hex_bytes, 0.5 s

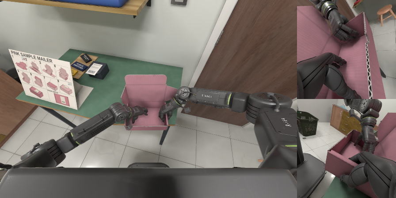R 100 634 278, 2 94 -33, -100 1 -3, 5, tips 14 31 103, 23 48 105, 4 49 105, -10 49 101, -23 49 91. L -52 646 293, 1 100 1, -81 2 -58, 81, tips 12 9 103, 18 -88 105, 4 -91 104, -11 -90 102, -24 -88 86. Base. Head 0 56. Camera 1438, 0 83 56, 100 0 0

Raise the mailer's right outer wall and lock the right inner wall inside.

7F7804837800800800FE27EC7F78017F98027FC80080080080080080080080080080B8077F8800800800000800800800800800800800800800800800800800800800800800800800800
